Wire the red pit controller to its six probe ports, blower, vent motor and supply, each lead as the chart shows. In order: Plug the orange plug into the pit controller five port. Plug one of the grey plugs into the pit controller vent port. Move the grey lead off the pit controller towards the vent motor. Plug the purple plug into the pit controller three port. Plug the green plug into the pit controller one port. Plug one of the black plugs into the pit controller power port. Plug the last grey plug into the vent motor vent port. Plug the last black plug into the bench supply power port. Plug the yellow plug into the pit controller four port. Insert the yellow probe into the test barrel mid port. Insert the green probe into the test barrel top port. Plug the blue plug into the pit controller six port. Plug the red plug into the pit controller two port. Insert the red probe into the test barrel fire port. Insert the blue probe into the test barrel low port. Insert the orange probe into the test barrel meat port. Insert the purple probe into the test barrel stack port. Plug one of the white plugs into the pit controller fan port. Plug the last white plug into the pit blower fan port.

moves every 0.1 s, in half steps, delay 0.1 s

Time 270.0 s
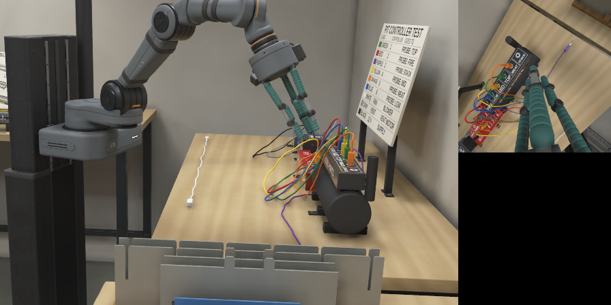C514 R549568567547586478476489404027e468512619

R483510480477478520500
R487514478477478520500
R490516480477480520500
R490518483476480522500
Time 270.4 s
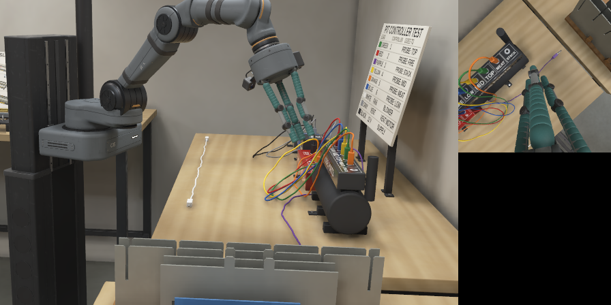C514 R546570562538588471496470405027e470513619

R492520484478480523500
R492520481479480522500
R493522480480480523500
R496524482479480524500
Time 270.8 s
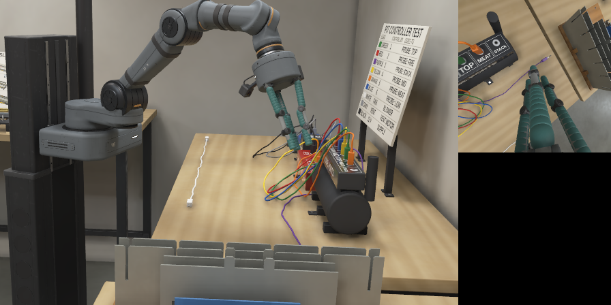C514 R544575558529587461517455412027e473515620

R499524484479480524500
R499526484481480526500
R498526483481482526500
R498526483481482526500
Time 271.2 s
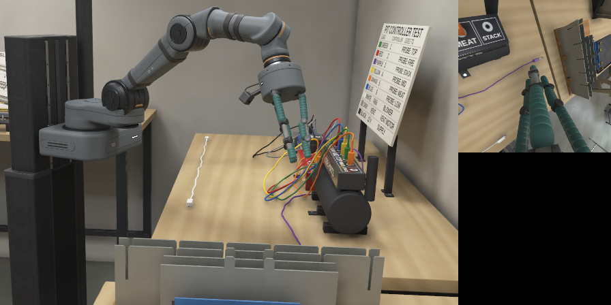C514 R543580554520585452540448424027e478519621

R501524486481480526500
R502528487481480526500
R501528486482480527500
R502530484482480527500
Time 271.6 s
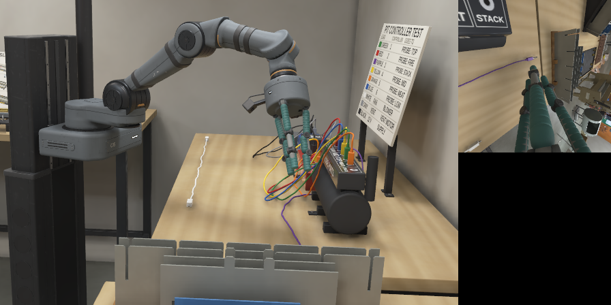C514 R543586551512580442561448440027e483523622

R504530485481480526500
R504532488482478524500
R504536485482478524500
R501548478482480524500
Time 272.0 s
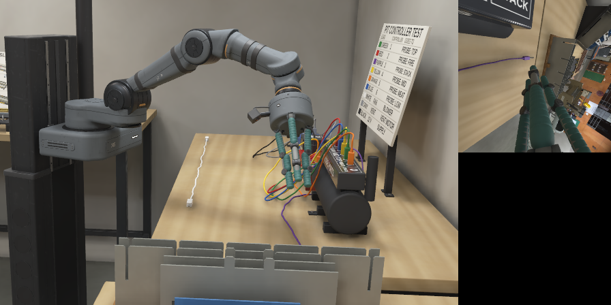C514 R544593547507573432579454459027e487527624

R502560477483480520500
R504568478489486512500
R502568481495494506500
R501556486
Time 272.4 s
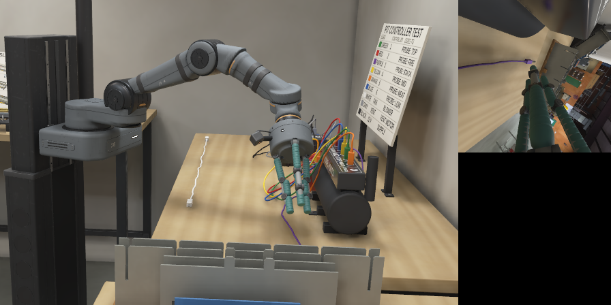C514 R545607543507567426588461473027e490533623

R500542490
R499528494
R500516497
R501508498
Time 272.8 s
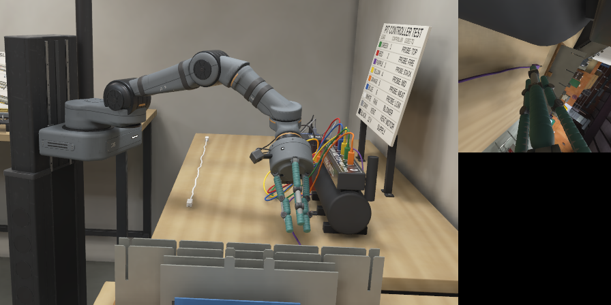C514 R545616541507566426589462474027e492540620

hold
hold
R499500492500500500503
R498500479
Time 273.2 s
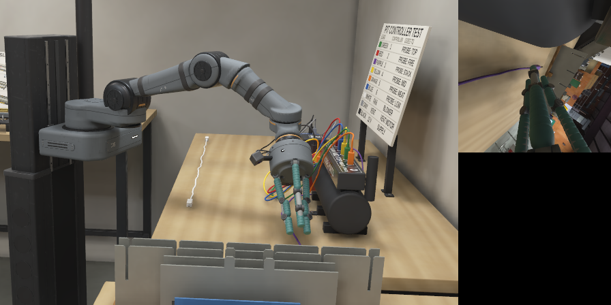C514 R545616540507566426589462474027e493541620

R499502464500498500500
R503506460
R503514460502498501500
R502522467502498501500
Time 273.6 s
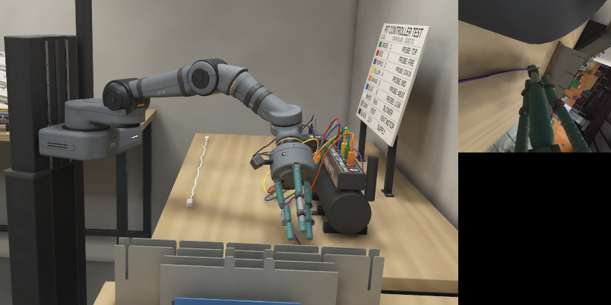C514 R545617533507567426589462474030e492545616

R501522478500498500500
R503518490
R502512497
R500508500
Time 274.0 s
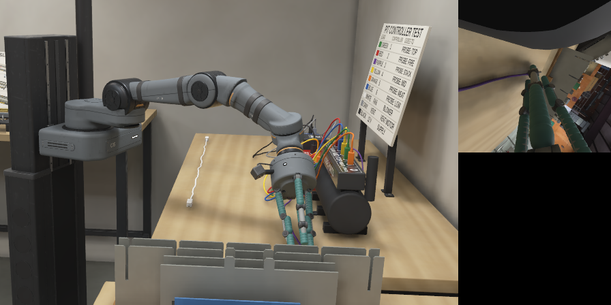C514 R545622529507567426589463475030e492553613

hold
R500500500
hold
R500500500500500500469
hold
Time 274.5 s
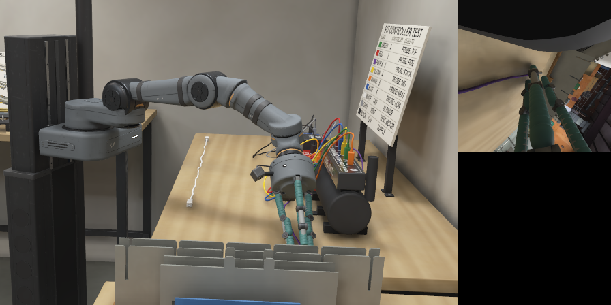C514 R545622529508567426589463475030e492553613

hold
hold
hold
hold
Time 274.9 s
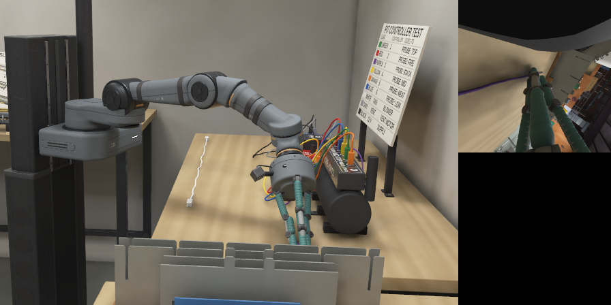C514 R545622529508567426589463475017e492553613

hold
hold
hold
hold
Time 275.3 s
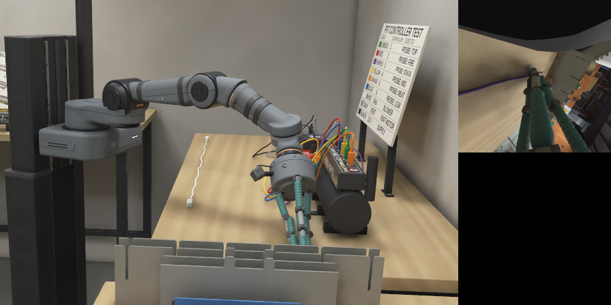C514 R545622529508567426589463475016e492553613

R500480507
R501460516501502498500
R500446527506508492500
R494442531510514487500
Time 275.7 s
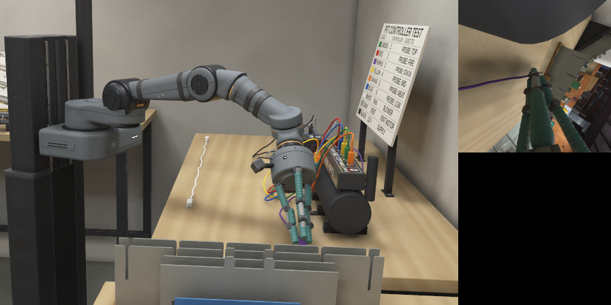C514 R545617531508568427588461474016e492549614

R491448528513518482500
R489458524517522478500
R489466522518524476500
R486472522520524477500
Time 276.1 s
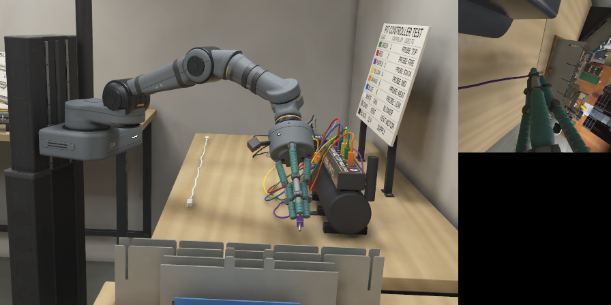C514 R544605537508574433577452457016e489538616

R485472524517522478500
R484472525517522478500
R482474527518522476500
R481476526520522477500
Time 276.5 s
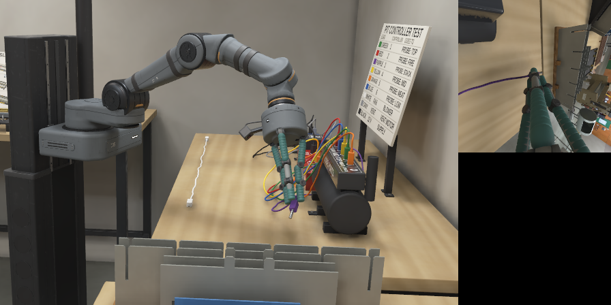C514 R540599543511581442559448438016e484529617

R479476524518524479500
R479476524517524478500
R481476526518522476500
R482476527518522476500
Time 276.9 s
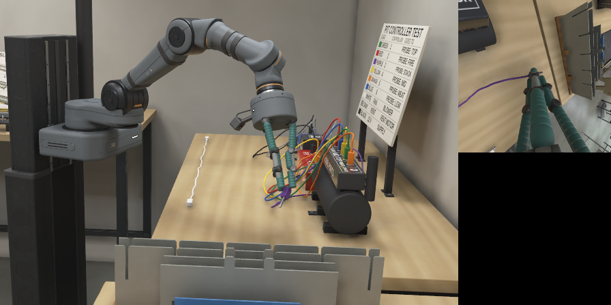C514 R536594548516585451537448423016e477520618

R484478525518522479500
R484478525518522479500
R486478525518524476500
R490478523518524476500
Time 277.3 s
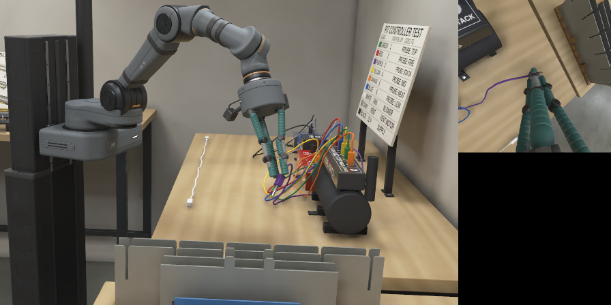C514 R532589554524588459513456411016e470513619

R493478522518522479500
R494478521518522479500
R498478519517522478500
R501478518517522478500
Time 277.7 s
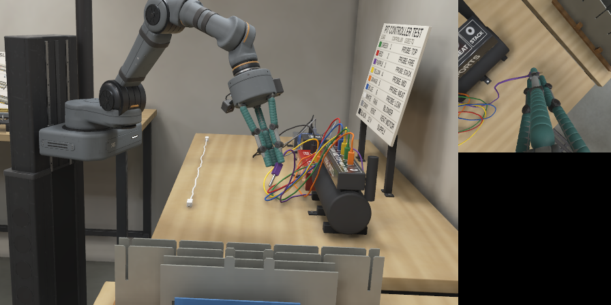C514 R531583558533588466490468406016e463508621

R504478518518522476500
R510478517518522476500
R514476515517522478500
R516478515517522478500
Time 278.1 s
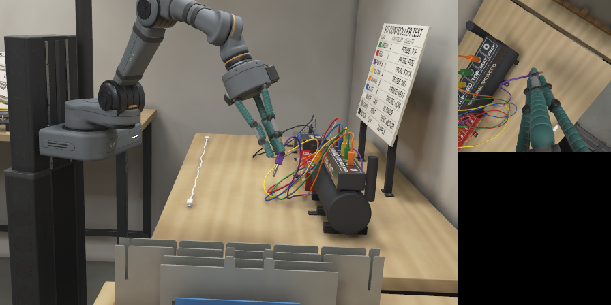C514 R532579562543586472469485406016e458504622

R522478514518522476500
R524478511518522476500
R530474510517524478500
R537474510517524478500
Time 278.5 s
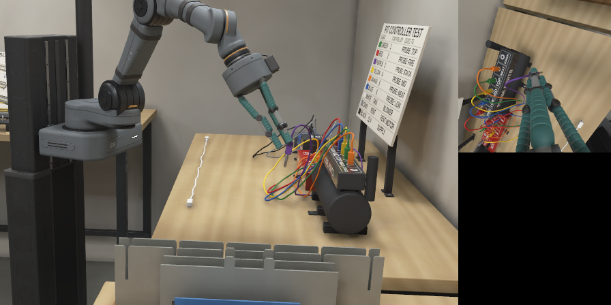C514 R537573565552581475452504413016e456503623

R556470509515522476500
R572468504514520478500
R587472500510514483500
R598478496506508489500
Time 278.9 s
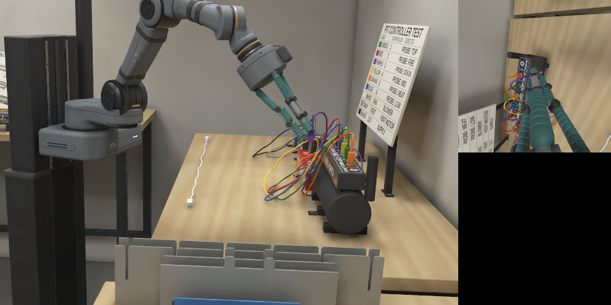C514 R551567567561575475440523423016e460505624

R594492495
R579506492
R556518492
R536524492
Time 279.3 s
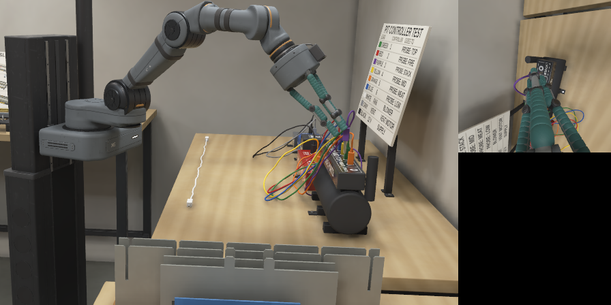C514 R569567566562575475439526425016e475516620

R521520496
R510514497
R503508500
R500504500500502500500
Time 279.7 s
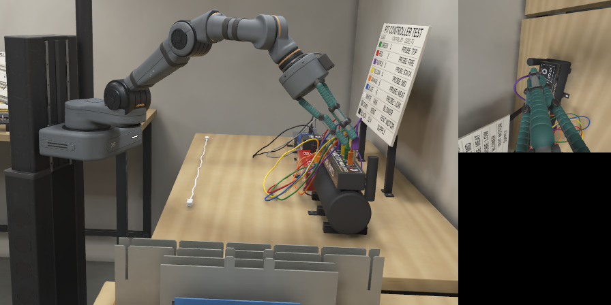C514 R573571565563574475439526425016e479522618

hold
hold
hold
R500502500
R501506498
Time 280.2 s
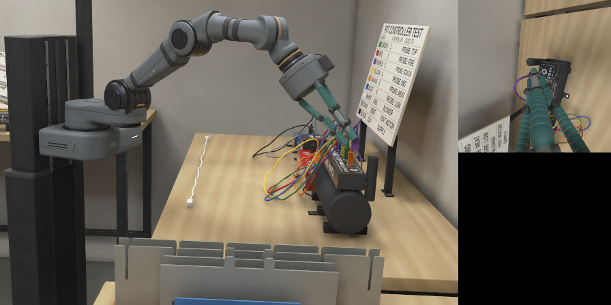C514 R573571565562574474439526425016e479522619

R501508498
R500510500
R498510499
R500510500
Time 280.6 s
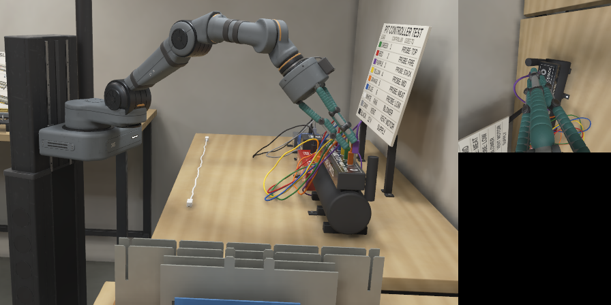C514 R573573565562574474439526425016e479522619

R500510500
R500510500
R500510500
R500510500
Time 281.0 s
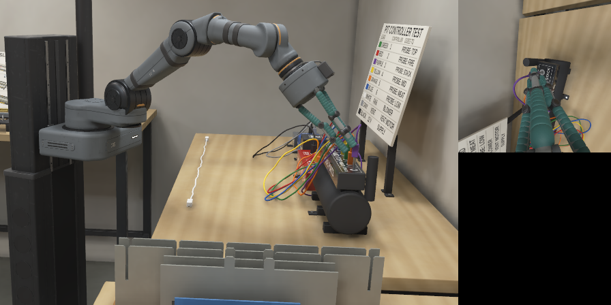C514 R573575565562574474439526426016e479522619

R500512500
R500512500
R500510500
R498510499
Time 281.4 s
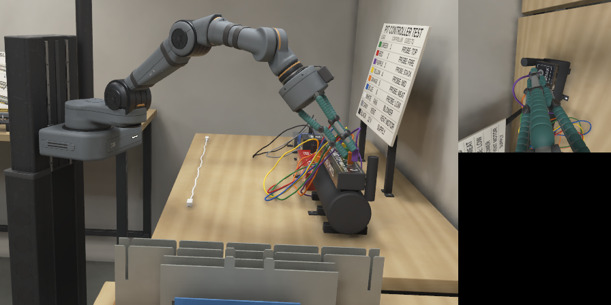C514 R573578565562574474439526425016e479522619

R498512499
R500514497
R501516498
R498516499
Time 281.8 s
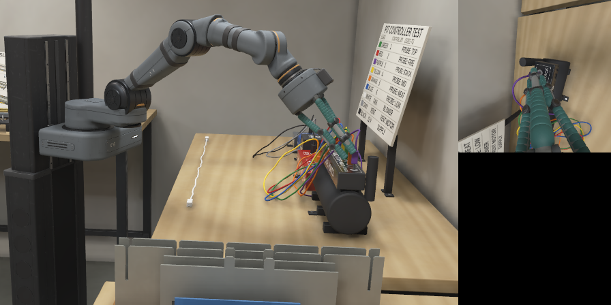C514 R573579565563574474439526425016e479521619

R498518499
R498520499
R498524499
R498528499
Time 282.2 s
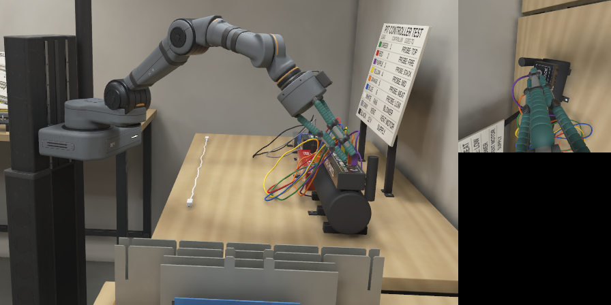C514 R573580565564572474439527425016e479521619

R498530499
R496530499
R496530499
R496532499
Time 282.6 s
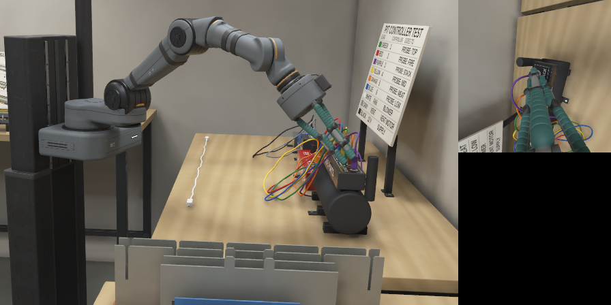C514 R573582565564572474439527425016e479521619

R496534499
R494534501
R494538501
R494544501
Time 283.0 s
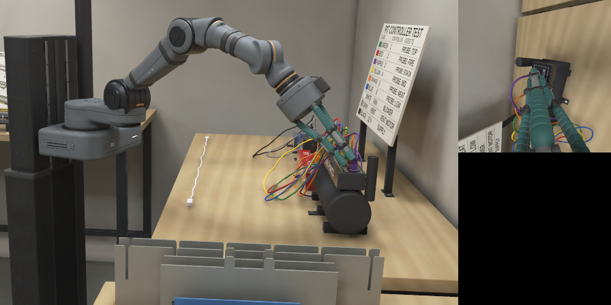C514 R573583565565571473440527425016e478521619

R494548501
R505506496502500501500
hold
hold
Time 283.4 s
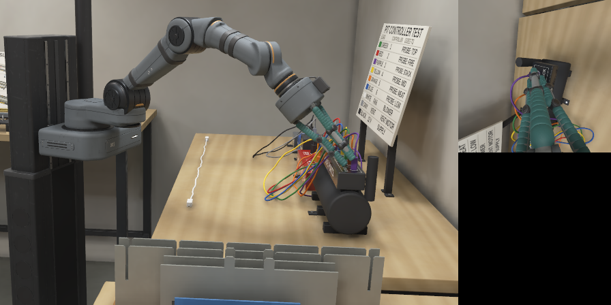C514 R573583565566571473440528425016e478520619

hold
hold
hold
R501502498
hold
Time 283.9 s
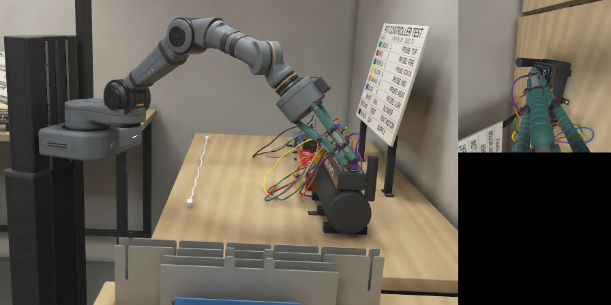C514 R573583565565571473440527425016e478520619

hold
hold
R500500500
hold
hold
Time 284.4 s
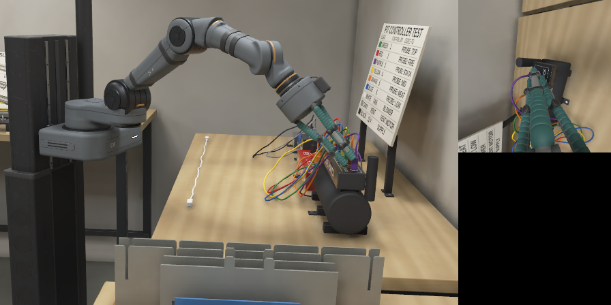C514 R573583565565571473440527425016e478520619

hold
R500500500500500500511
hold
hold
hold
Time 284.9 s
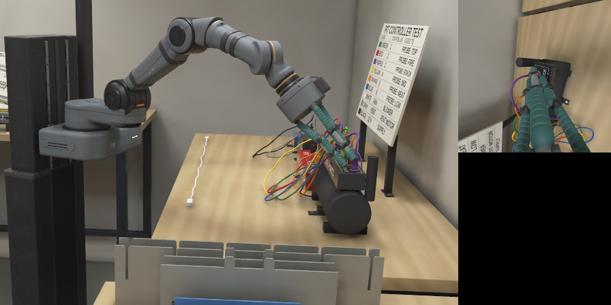C514 R573583565565571473440527425025e478520619

hold
R488494503
R471484508
R449474514
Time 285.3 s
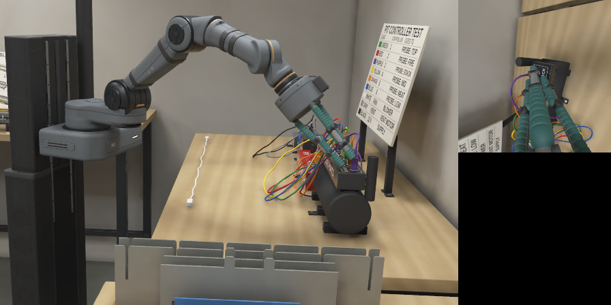C514 R572582566565571473440527425027e477519619

R430470520
R416472529498498503500
R408476536496494509500
R418482543490488517500
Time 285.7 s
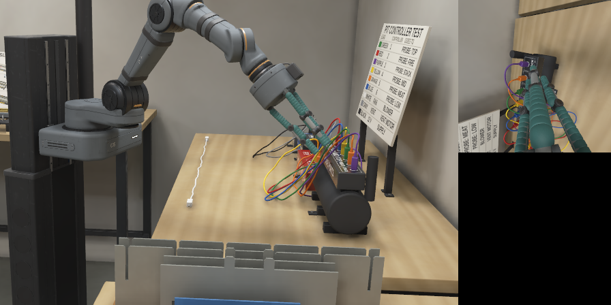C514 R555575571565571473440525424027e465507624

R433488542486484525500
R453494542484482528500
R470498540483480530500
R481502538483480530500
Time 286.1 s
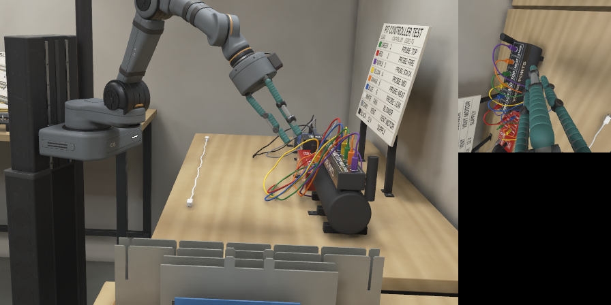C514 R542573580556578471448506415027e455499634

R488502539481480528500
R493504542481480528500
R498504543481482528500
R502506544482482527500
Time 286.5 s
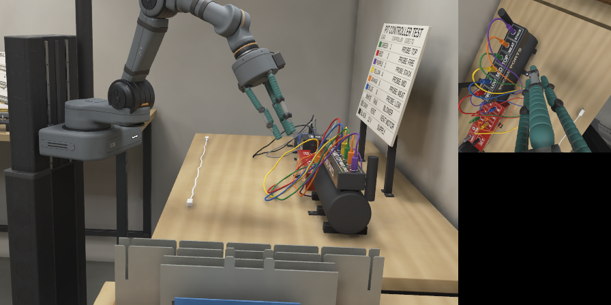C514 R539573588544584468463484409027e457498642

R506508545482480527500
R508510543480480527500
R509512542480482527500
R507512540481482526500
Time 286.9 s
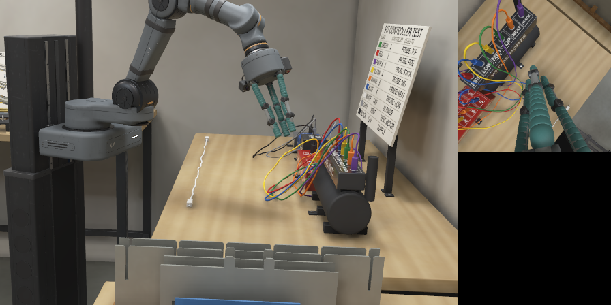C514 R540575598533586460482465408027e462499650

R506514539482482527500
R502514537482482527500
R502514534481482526500
R499516532481482526500
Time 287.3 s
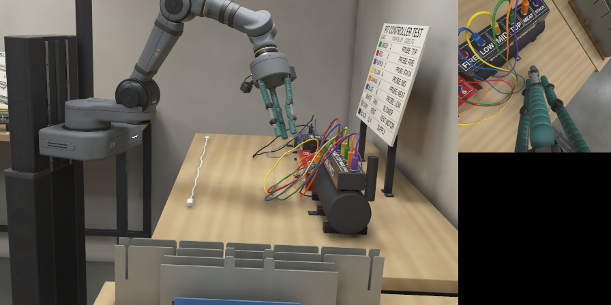C514 R541578606522585452503450413027e469501657

R494518531481482528500
R490518527481484528500
R488518526481484526500
R485518524481482526500
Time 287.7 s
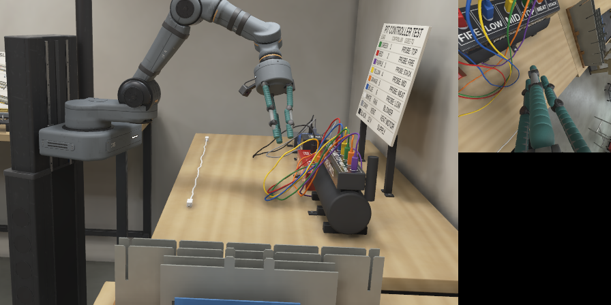C514 R539582613512580442526441424027e474503663

R479520522481482528500
R474522521481484528500
R473522520482484527500
R468522516482482527500
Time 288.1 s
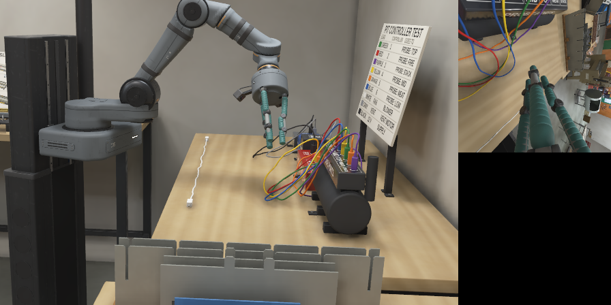C514 R534586618505572431548438438027e478505670

R462524514481482528500
R456526512481484528500
R452528511482484527500
R438532509482484527500
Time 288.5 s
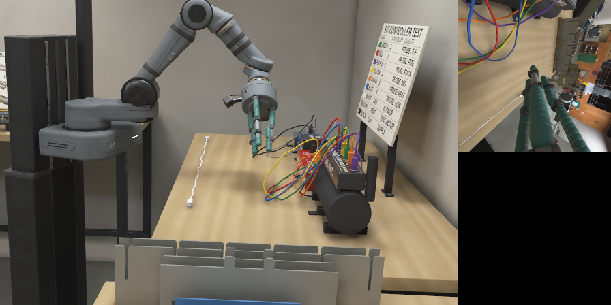C514 R526592620501562422568442455027e480506676

R425536506482484527500
R415542506485484524500
R409544502488488519500
R431534498493494512500
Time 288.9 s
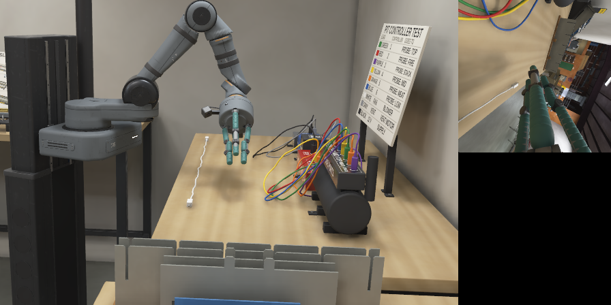C514 R508600621502551414583451472027e482508681

R462518497
R481510498
R486508499
R486508499
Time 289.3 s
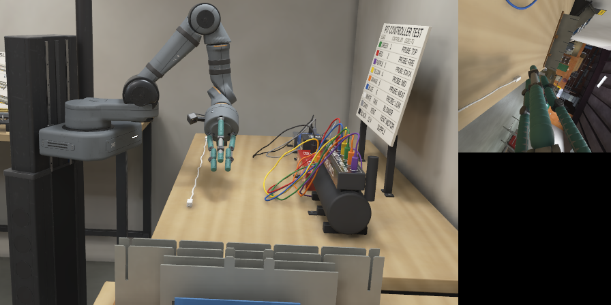C514 R500604621501549413585453475027e484510682

R484508498499500502500
R484508498
R486508499
R486508499
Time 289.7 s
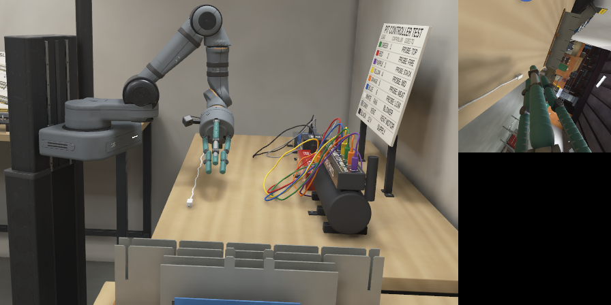C514 R497606620501549413585454475027e486511683

R487508498502500501500
R492508497e499506492
R490508497499500502500e491510488
R475514496e484514491
